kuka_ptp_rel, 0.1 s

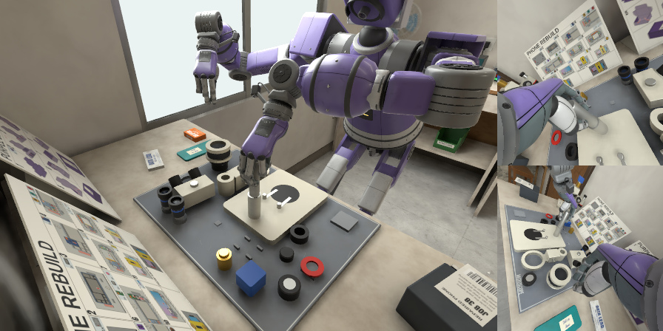R joints 63 67 2 117 91 -92 -7, 446 -310 218, 0 0 -100, 76 65 0, 4, tips 15 37 125, 24 56 125, 6 57 125, -10 40 66. L joints 129 20 -95 100 59 -88 93, 569 5 146, 0 0 -100, -98 -22 0, 14, tips 15 -32 124, 30 -61 125, 7 -61 125, -10 -40 61. Torso joints 341. Base. Camera 932 361 514, -58 -60 -55, -72 69 -1

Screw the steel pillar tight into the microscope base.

R: GRIP(4.3)
L: GRIP(0.0)
L: SET_ring({ring_x 0.0, ring_y -0.8, ring_z -2.7})
